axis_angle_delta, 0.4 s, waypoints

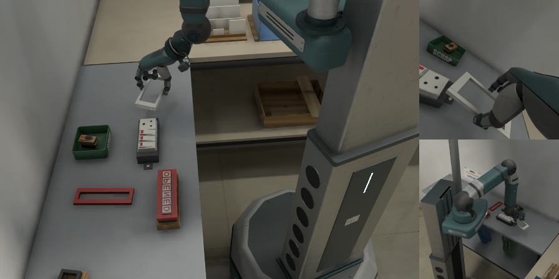R 315 421 83, 4 10 -99, 57 81 10, 36, tips 15 11 124, 15 80 125, 6 44 64. Base. Camera -585 604 779, 65 -26 -71, -39 -92 -2

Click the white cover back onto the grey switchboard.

position: -8.9 4.1 0.0; rotation: -0.05 0.03 1.00 11.5; gripper: 2.1; thumb: 0.1 1.6 -0.1; index: 0.1 -1.6 -0.2; middle: 0.0 0.1 -0.1
base: 0.0 0.0 0.0
